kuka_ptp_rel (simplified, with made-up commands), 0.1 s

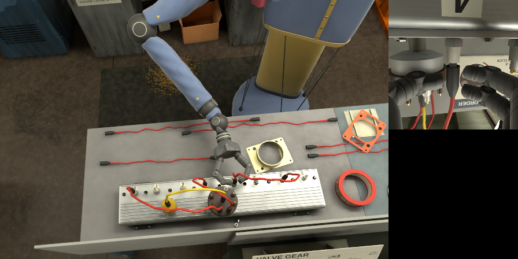R joints 64 48 -111 108 43 -20 -26, 856 -78 127, 84 54 -5, -54 84 5, 25, tips 0 -24 159, 15 23 160, -15 23 160. Torso joints 768. Base. Camera 1197 -87 1350, -38 -17 -91, -35 94 -3

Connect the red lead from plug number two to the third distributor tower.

PTP_REL {A1 2.09, A2 0.64, A3 0.32, A4 1.93, A5 -5.98, A6 -4.51, A7 2.86}
GRIP(22.9)
